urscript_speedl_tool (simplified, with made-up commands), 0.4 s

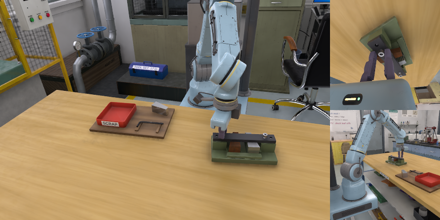R 151 468 606, 1 100 0, 44 0 90, 19. Camera 549, -4 53 84, 100 7 0

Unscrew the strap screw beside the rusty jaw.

speedl(in_tool([-0.016, -0.008, 0.001, -0.01, 0.00, 2.07]), a=5)
rq_move(186)
